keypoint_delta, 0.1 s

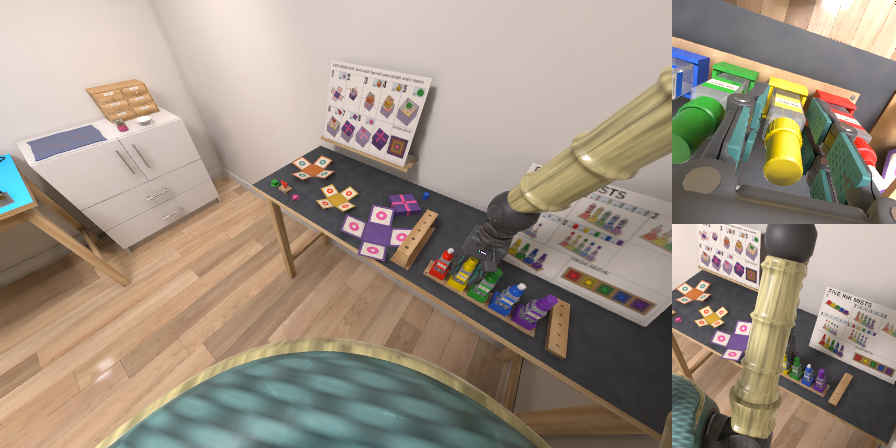R 365 549 339, 0 100 1, -78 0 63, 39. Camera 623, 0 73 69, 100 0 0

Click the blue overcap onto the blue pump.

R500485500
